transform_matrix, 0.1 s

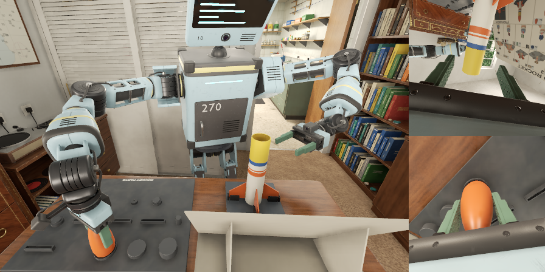R 532 -478 67, 0 0 -100, -69 -72 0, 52. L 449 115 207, 18 -97 -17, 98 18 0, 76. Base. Camera 910 -275 521, -87 20 -45, 23 97 -2
right matrix: 0.722 -0.692 0.002 0.532 -0.692 -0.722 -0.005 -0.478 0.005 0.002 -1.000 0.067; gripper: 0.052
left matrix: -0.029 0.983 0.181 0.449 0.166 0.184 -0.969 0.115 -0.986 0.002 -0.169 0.207; gripper: 0.076
base: 0.000 0.000 0.000

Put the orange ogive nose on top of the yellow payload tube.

right matrix: 0.722 -0.692 0.002 0.532 -0.692 -0.722 -0.005 -0.476 0.004 0.002 -1.000 0.083; gripper: 0.047
left matrix: -0.029 0.983 0.180 0.449 0.167 0.182 -0.969 0.115 -0.986 0.002 -0.169 0.207
